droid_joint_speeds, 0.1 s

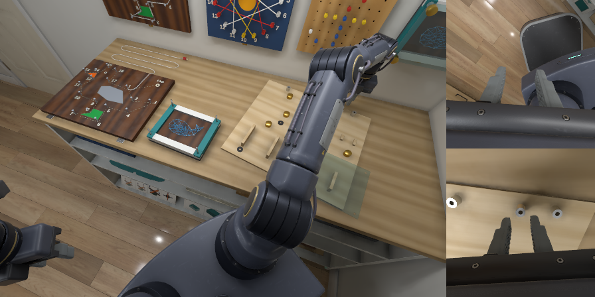R joints 56 50 -43 43 30 76 -29, 239 -778 68, 0 1 -100, -81 -58 -1, 26. L joints -17 -13 3 129 -19 72 7, 253 198 222, 0 0 -100, -34 -94 0, 40. Torso joints 510. Base. Head -36 58. Camera 27 -43 689, 43 -31 -85, -59 -81 0

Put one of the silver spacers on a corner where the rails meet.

[0.06, 0.11, 0.04, -0.04, 0.02, -0.08, -0.01, 0.76, 0.00, 0.00, 0.01, 0.00, 0.00, 0.00, 0.01, 0.63, -0.001, 0.000, 0.000, 0.00, 0.00, 0.00]
